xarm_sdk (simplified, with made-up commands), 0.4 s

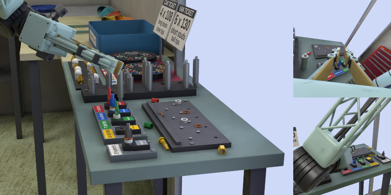R 741 -390 935, -66 -70 -27, -75 57 33, 20. Camera -410 -229 1208, 93 -20 -29, -21 -98 0
arm.set_servo_cartesian([741.2, -390.4, 935.5, 129.5, -64.6, -79.9])
arm.set_gripper_position(95)

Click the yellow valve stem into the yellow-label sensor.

arm.set_servo_cartesian([675.1, -416.4, 939.9, 139.6, -28.3, -90.7])
arm.set_gripper_position(321)
